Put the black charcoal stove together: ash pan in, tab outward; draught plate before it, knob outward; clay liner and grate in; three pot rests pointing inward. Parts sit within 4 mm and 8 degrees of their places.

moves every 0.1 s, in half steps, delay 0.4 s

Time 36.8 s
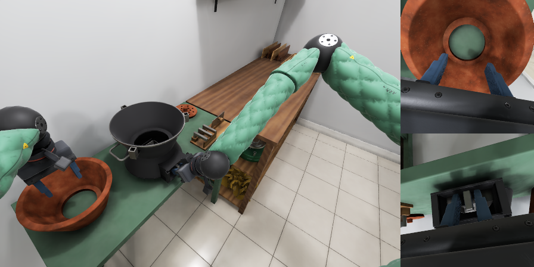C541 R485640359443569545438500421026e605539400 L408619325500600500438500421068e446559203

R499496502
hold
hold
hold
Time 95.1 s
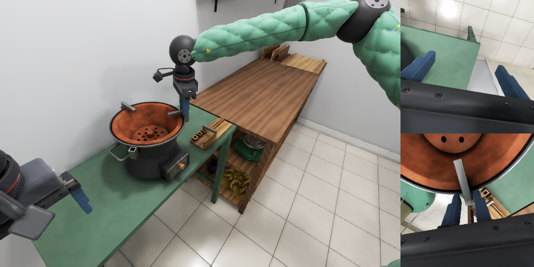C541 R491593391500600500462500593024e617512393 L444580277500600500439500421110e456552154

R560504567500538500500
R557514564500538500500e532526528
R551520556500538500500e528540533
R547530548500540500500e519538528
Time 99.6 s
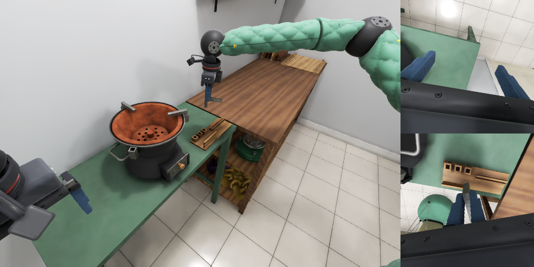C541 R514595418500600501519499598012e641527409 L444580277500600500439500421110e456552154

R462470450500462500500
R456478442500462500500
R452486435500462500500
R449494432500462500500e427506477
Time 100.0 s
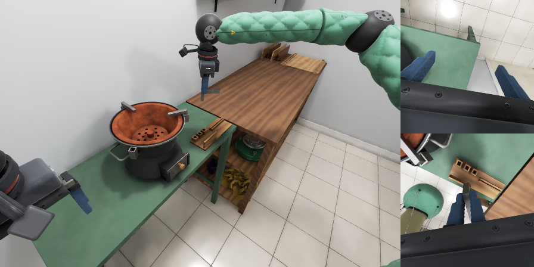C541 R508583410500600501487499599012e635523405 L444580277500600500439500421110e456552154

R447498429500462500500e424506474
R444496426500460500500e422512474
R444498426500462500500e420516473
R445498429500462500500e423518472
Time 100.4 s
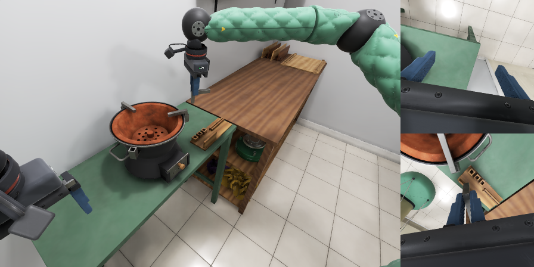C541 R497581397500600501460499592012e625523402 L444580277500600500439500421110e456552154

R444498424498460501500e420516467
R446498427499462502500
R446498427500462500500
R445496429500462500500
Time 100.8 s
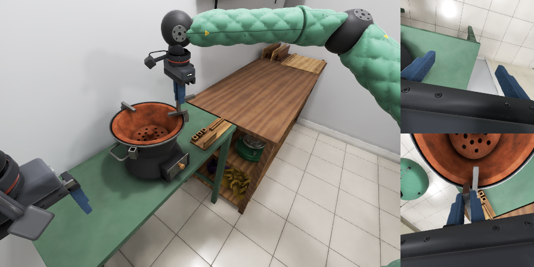C541 R484581381500600501435499576012e611523396 L444580277500600500439500421110e456552154

R446498427500462500500
R445498429499462502500
R447500429499462502500e422520451
R451504432500462500500
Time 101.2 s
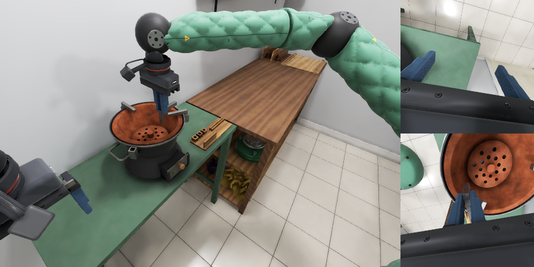C541 R472581365500600500416500554012e597525389 L444580277500600500439500421110e456552154

R459510445500466500500
R473520463500472500500
R490522485499480502500
R500514494499490502500
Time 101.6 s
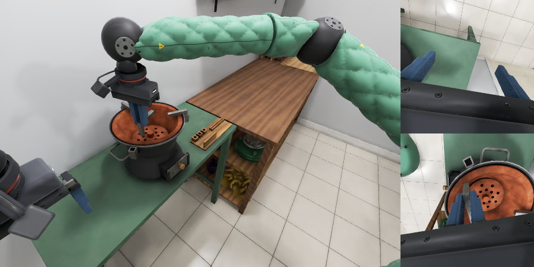C541 R461582352500600500405500532012e587527383 L444580277500600500439500421110e456552154

hold
hold
hold
hold
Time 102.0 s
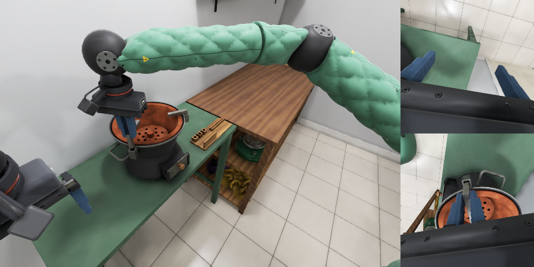C541 R456586345500600500401500514012e579530378 L444580277500600500439500421110e456552155

R503500503
R503504505500498500500
R503506503
R504506501
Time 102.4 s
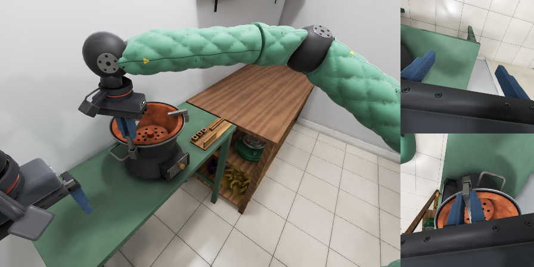C541 R455587345500600500401500514012e579531378 L444580277500600500439500421110e456552154

R504506499
R504506499
R504506501
R504504501
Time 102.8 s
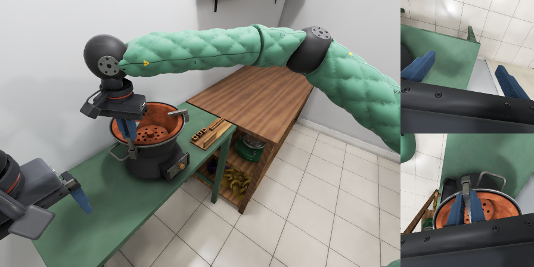C541 R455588345500600500401500513012e579532378 L444580277500600500439500421110e456552154

R504506501
R502506501
R502506501
R504506499
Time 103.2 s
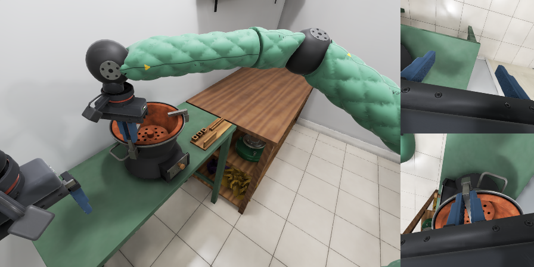C541 R456590345500600500401500513012e579533379 L444580277500600500439500421110e456552154

R504506499
R504506501
R502506501
R502506501
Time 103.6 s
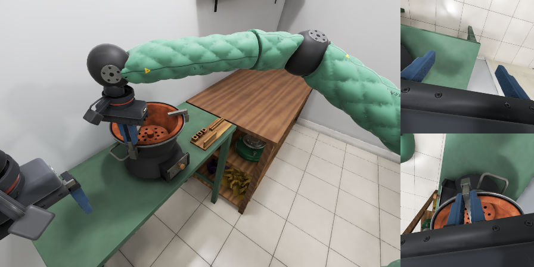C541 R455592345500600500401500513012e579534379 L444580277500600500439500421110e456552154

R504506499
R504506499
hold
R504498501500500500512
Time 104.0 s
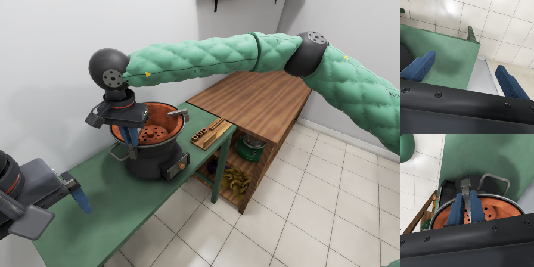C541 R455595345500600500401500513012e579535380 L444580277500600500439500421110e456552154

hold
hold
hold
hold
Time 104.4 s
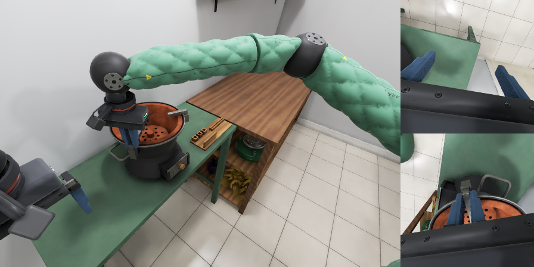C541 R456596345500600500401500513012e578536380 L444580277500600500439500421110e456552154

R502496499
hold
hold
hold
R504474501
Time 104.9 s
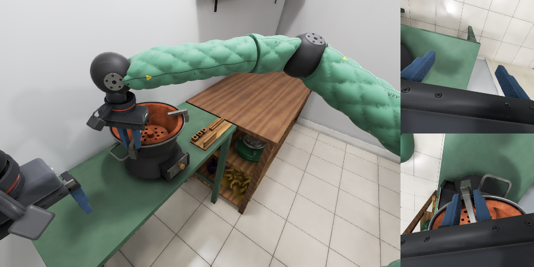C541 R456596345500600500401500513024e578536380 L444580277500600500439500421110e456552154

R506450502
R517434507e501476488
R533434516500500500540
R556444530500500500540
R577464543500500500540
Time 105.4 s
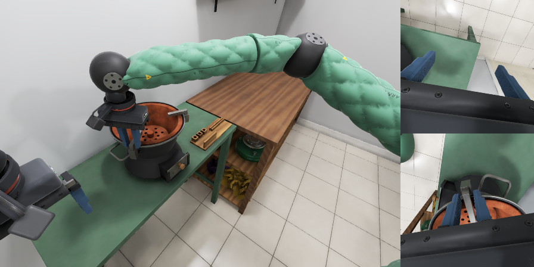C541 R455593345500600500401500513024e579534379 L444580277500600500439500421110e456552154

R590476550500500500540
R596480552500500500540
R598480550500500500523e574496548
R596480550e575496542
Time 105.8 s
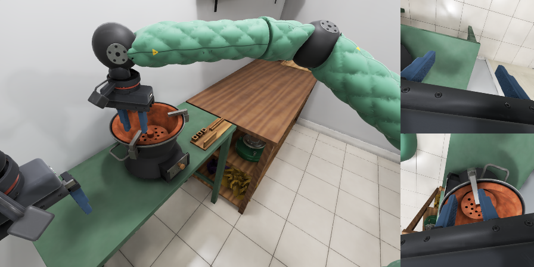C541 R464581350500600500401500513060e590527385 L444580277500600500439500421110e456552155

R597480552e576500540
R596482552499500498500e577508538
R594480551e576504534
R590482550
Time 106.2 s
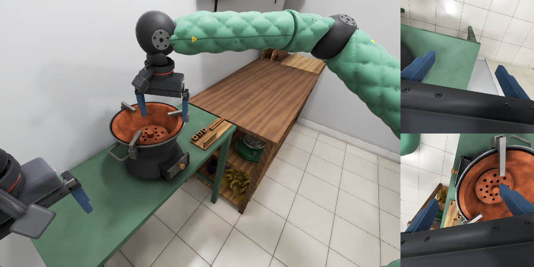C541 R483577361499600501401499513110e609524396 L444580277500600500439500421110e456552154

R574486540
R549490524
R524494511
R509496505
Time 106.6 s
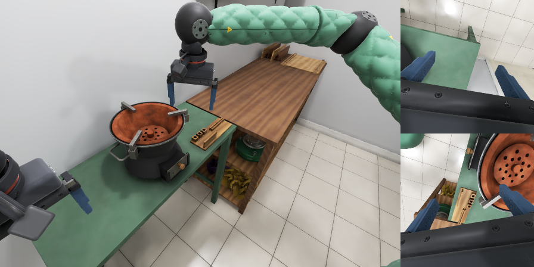C541 R501575370500600500401500513110e624524402 L444580277500600500439500421110e456552154

hold
hold
hold
hold
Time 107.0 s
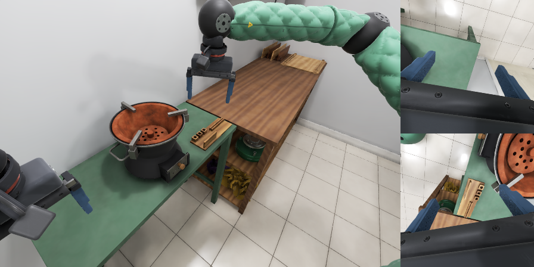C541 R512573377500600500401500513110e635525406 L444580277500600500439500421110e456552154

hold
R504496499
hold
hold
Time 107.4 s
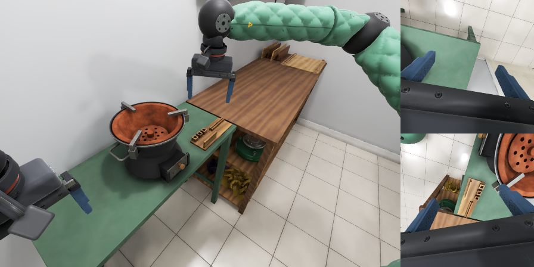C541 R512573377500600500401500513110e635525406 L444580277500600500439500421110e456552154

hold
hold
hold
hold
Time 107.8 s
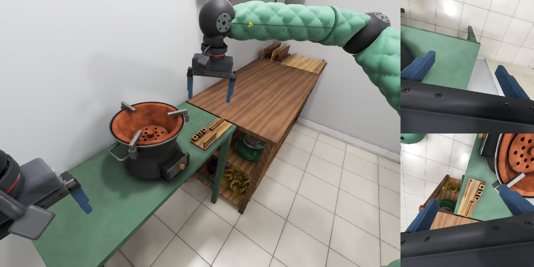C541 R512573377500600500401500513110e635525406 L444580277500600500439500421110e456552154

hold
hold
hold
hold
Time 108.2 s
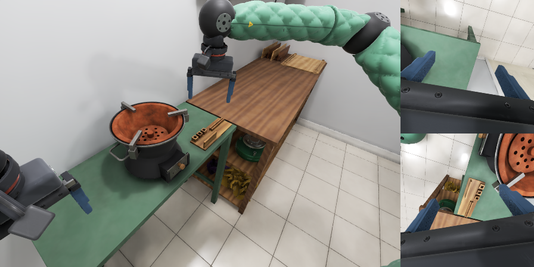C541 R512573377500600500401500513110e635525406 L444580277500600500439500421110e456552154

done
